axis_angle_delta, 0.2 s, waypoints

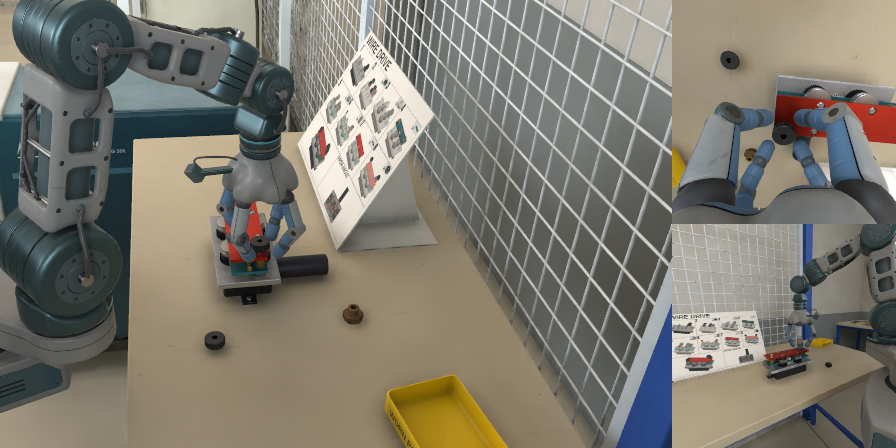R 469 -57 112, 0 0 -100, 86 51 0, 44, tips 0 -32 157, 32 0 157, 0 32 157, -32 0 157. Base. Camera 24 -908 773, 48 69 -54, 84 -54 6

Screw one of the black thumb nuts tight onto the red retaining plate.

position: 0.0 0.0 0.0; rotation: 0.00 0.00 1.00 26.8; gripper: 4.5; thumb: 0.0 0.0 0.0; index: 0.1 0.0 0.0; middle: 0.0 0.0 0.0; ring: -0.1 0.0 0.0
base: 0.0 0.0 0.0
